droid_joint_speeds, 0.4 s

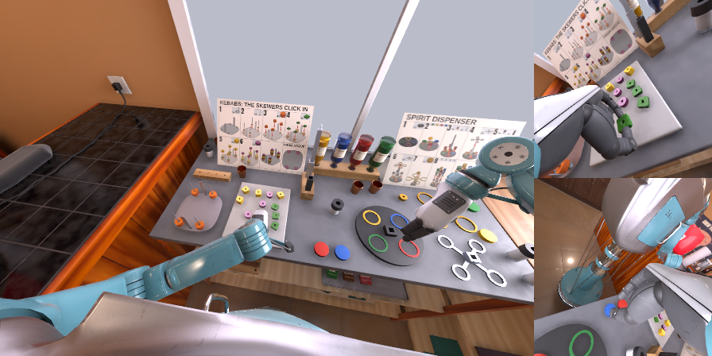R joints 42 59 -35 100 106 -105 -90, 347 -313 202, 0 0 -100, -59 81 0, 10, tips 15 29 124, 16 65 125, 6 44 74. L joints 18 17 -57 115 -13 -94 67, 367 67 47, 0 -1 -100, -98 -18 0, 11, tips 17 -28 107, 18 -64 108, 6 -44 65. Torso joints 427. Base. Head 9 49. Camera 111 11 621, 65 10 -75, 15 -99 0

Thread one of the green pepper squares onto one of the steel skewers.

[0.00, 0.00, 0.00, 0.00, 0.00, 0.00, 0.00, 0.89, 0.000, 0.000, 0.000, 0.000, 0.000, 0.000, 0.000, 0.000, 0.000, -0.12, 0.51, 0.35, 0.47, 0.33, 0.03, -0.14, 1.00, 0.000, 0.000, 0.000, 0.000, 0.000, 0.000, 0.000, 0.000, -0.004, 0.000, 0.000, 0.000, 0.000, 0.00, 0.00]
